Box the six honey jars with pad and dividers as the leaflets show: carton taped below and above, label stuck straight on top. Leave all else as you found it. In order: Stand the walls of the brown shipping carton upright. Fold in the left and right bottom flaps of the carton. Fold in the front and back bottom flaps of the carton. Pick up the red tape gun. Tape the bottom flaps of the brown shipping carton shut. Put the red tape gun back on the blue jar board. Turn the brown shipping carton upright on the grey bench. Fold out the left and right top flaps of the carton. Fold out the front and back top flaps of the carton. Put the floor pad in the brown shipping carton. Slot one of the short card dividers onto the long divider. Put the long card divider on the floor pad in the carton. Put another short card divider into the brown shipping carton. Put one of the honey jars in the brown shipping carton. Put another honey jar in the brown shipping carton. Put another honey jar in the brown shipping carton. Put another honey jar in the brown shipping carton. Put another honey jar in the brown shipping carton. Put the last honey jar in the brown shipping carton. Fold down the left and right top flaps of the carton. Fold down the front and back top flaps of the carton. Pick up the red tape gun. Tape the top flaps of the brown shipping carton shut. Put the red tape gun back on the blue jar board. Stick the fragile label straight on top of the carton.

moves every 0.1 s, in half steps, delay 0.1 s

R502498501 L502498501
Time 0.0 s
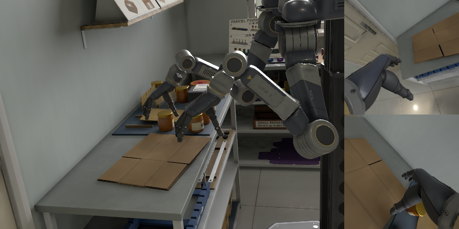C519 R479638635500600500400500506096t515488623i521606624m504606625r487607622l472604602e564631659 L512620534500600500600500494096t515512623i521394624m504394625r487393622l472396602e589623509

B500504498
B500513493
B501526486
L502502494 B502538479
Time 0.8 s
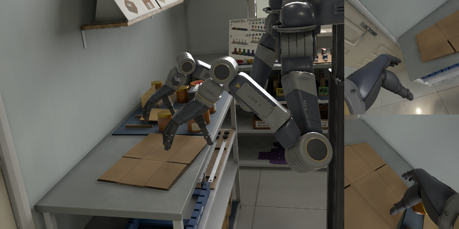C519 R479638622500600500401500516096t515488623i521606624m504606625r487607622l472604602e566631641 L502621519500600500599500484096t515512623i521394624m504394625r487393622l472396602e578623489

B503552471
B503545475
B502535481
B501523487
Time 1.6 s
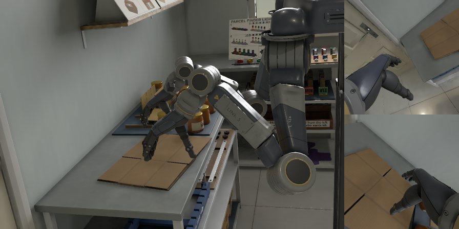C519 R477638610500600500403500525096t515488623i521606624m504606625r487607622l472604602e566631617 L490620505500600500597500475096t515512623i521394624m504394625r487393622l472396602e561622465

hold
hold
hold
hold
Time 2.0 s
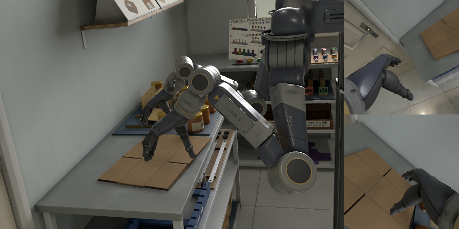C519 R477638610500600500403500525096t515488623i521606624m504606625r487607622l472604602e566631617 L490621504500600500597500475096t515512623i521394624m504394625r487393622l472396602e561623465

hold
R528512541493508503500i500498501r500496500l500497502 L475524534500502500500t500499500i500501500r500504500l500502501
R552526579488514504500t500509502i500495501m500497500r500494500l500496502 L446548565500506500500t500490503i500505502m500503501r500506500l500504502
R561534595488516504500t500503501i500497501r500498500l500498501 L437556581499508502500t500498501i500502501m500503500r500503500l500501501
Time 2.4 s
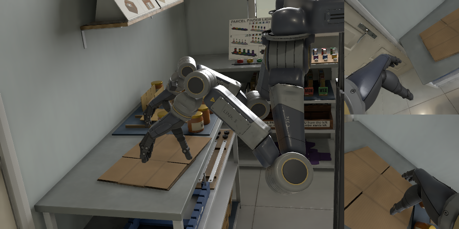C519 R481640616499600497404500529096t515488623i521604625m504606625r488604622l472603603e569632618 L486624509501600501596500474096t515511623i521396625m504394625r488396622l472397603e559623466

R561532595488516504500t500506501i500494500m500492500r500495500l500495503 L437556581499506502500t500494501i500507501m500509500r500505500l500504502
R562532593487518505500t500504500m500489500r500495500l500495503 L437558578499506502500t500497500i500505500m500504500r500505500l500505503e448496523
R562530593487518505500t500508500i500492500m500488500r500492500l501494503 L435556577501506503500t500492500i500505500m500507500r500505500l500506503e446492522
R562530591488516504500t500508500i500499500m500499500r500494500 L436556575501506503500t500493500i500503498r500505500l501505502e445492528
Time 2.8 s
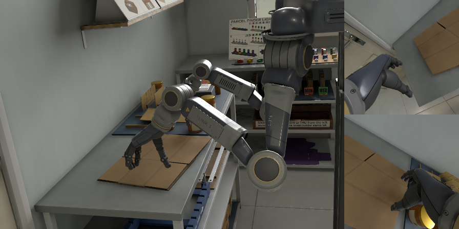C519 R494648636494599487409500541084t515497625i521596625m504595625r488598622l472597606e584637617 L472637527501600500595499469086t515504625i521406627m504401626r488402622l472402606e548623472

R556530584489514502500t500514501i500492501m500498500r500493500l500496502 L436556575501506503500t500494499m500508500r500505500l501502501e443492534
R534518553493510503500t500501500i500497500m500496500r500497500 L435556577501506503500t500496499i500502498m500505500r500505500l500502501e441488537
R513506516497504501500t500501500i500497500m500495500r500497500l500497501 L440552573501506503500t500498500m500505500r500505500l500504502e444486539
Rt500498499i500498499m500497500r500498500 L465532544t500498500i500501500m500501500e466490525
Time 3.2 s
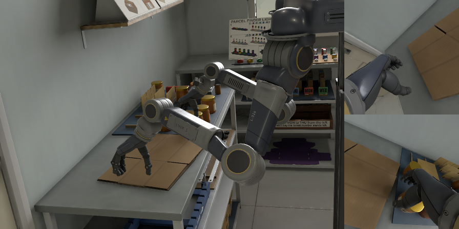C519 R504652650490598481413501549070t515506625i521590626m504590625r488591622l472592608e592638615 L457650543501600499593499464072t515496625i521409626m504409626r488408622l472406608e535621478

R501498498t500512500i500494500m500497500 L488510514t500486500i500507500m500504500e490498508
Rt500500499i500499500m500499500 L500498500t500499500i500502500m500502500
Lt500494500i500503500m500504500
Lt500506500i500499500m500499500
